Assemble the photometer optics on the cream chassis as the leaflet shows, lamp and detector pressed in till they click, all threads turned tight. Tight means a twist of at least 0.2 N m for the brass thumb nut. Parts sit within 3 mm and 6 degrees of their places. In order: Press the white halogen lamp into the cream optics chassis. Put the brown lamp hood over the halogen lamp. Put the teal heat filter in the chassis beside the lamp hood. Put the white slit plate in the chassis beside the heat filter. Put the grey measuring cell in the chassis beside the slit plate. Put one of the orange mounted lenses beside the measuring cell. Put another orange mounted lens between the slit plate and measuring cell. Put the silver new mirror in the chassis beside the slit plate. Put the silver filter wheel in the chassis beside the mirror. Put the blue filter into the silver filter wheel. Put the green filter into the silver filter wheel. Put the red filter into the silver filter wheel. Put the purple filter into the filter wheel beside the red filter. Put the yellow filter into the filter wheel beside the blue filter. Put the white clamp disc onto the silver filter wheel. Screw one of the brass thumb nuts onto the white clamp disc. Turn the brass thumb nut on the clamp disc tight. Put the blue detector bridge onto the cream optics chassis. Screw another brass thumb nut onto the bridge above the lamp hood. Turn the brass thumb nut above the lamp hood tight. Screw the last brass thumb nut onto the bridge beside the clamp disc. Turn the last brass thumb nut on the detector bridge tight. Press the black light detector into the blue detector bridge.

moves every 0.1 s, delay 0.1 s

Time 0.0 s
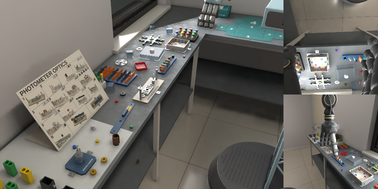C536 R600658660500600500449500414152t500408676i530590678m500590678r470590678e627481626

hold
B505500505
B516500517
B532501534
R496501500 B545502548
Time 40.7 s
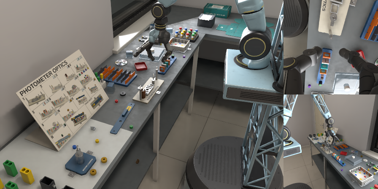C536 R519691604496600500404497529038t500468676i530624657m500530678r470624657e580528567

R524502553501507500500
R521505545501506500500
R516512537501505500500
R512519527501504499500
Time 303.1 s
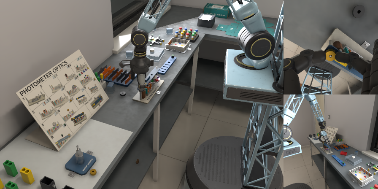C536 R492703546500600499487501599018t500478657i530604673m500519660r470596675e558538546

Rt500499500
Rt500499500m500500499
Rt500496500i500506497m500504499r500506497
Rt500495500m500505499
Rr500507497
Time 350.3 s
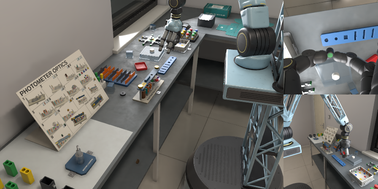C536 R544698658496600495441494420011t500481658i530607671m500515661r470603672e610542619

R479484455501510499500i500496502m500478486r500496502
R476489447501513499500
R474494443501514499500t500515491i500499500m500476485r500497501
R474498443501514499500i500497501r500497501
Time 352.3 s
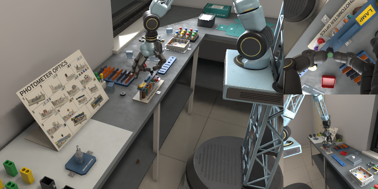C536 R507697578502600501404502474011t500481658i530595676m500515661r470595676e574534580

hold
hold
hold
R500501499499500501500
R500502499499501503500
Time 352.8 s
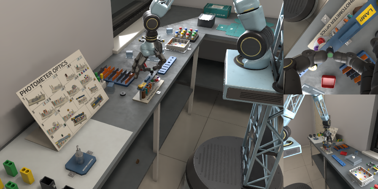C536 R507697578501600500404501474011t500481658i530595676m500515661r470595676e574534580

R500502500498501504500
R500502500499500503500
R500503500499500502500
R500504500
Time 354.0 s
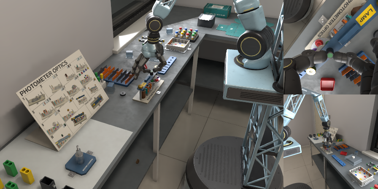C536 R507700578496600498403496475011t500481658i530595676m500515660r470595676e574535582

R499500500
R499499500
hold
hold
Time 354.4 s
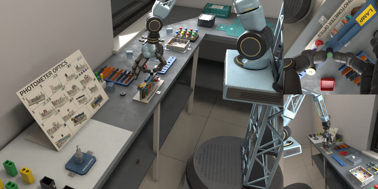C536 R507700578496600498403496475011t500480658i530595676m500514661r470595676e574535582

hold
hold
R500499500
R500498500501500500500
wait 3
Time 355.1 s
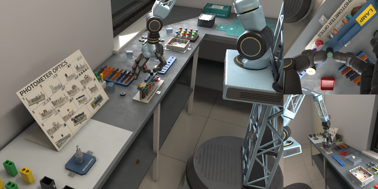C536 R507700578496600499403496475010t500480659i530595676m500514661r470595676e574534581

R500500500
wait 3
Rt500510494m500485491
Rt500502499m500497499
Rt500499500m500501500
hold
Rt500498500m500502500
Rm500502500
Rt500498500i500505497m500503500r500505497
Rt500500499i500516491m500502499r500516491
R500498500t500501499i500517491r500517491
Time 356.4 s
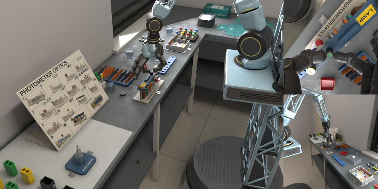C536 R507700578496600499403496475015t500478659i530596676m500516661r470595676e574534581

R500493500i500521487r500516490
R500487500t500499500i500515489m500503500r500514490
R500483500t500495500i500510492m500506500r500512491
R501479500t500492500i500504496m500509500r500509493
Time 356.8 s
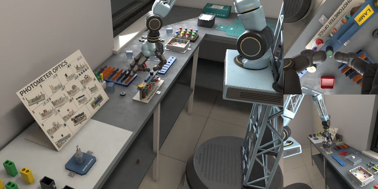C536 R507697578496600499403496475016t500479658i530620661m500518660r470615664e576533580

R503472500t500489500i500505496m500511500
R507466498t500489501m500510500
R514461496t500493500i500504496r500501499
R521461495
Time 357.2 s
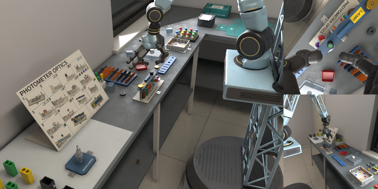C536 R509686578496600499403496475037t500469658i530623658m500529660r470623658e586528576

R525464494t500498500i500501499
R525470493r500502498
R523476494
R519482496
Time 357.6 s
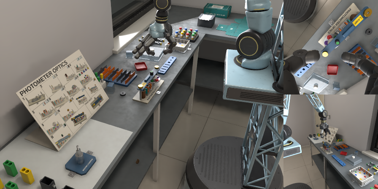C536 R518670575496600499403496475044t500465658i530625656m500533660r470623659e603521563

R513488497
R508493498
R504496499
hold
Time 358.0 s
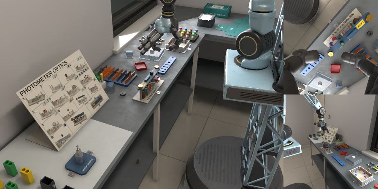C536 R524665573496600499403496475045t500465658i530625657m500533660r470623659e612519555

hold
hold
hold
hold
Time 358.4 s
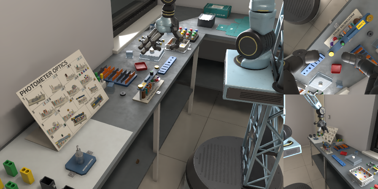C536 R525664573496600499403496475045t500465658i530625657m500533660r470623659e612519554

hold
hold
hold
hold
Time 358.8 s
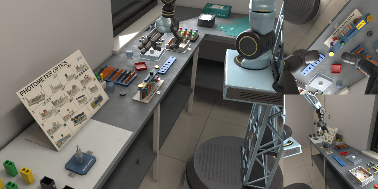C536 R525664573497600499403496475045t500465658i530625657m500533660r470623659e612519554

hold
hold
hold
hold
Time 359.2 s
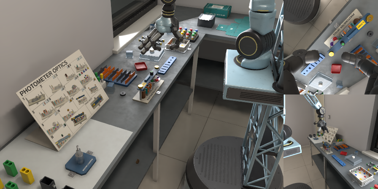C536 R525664573497600499403496475045t500465658i530625657m500533660r470623659e612519554

done
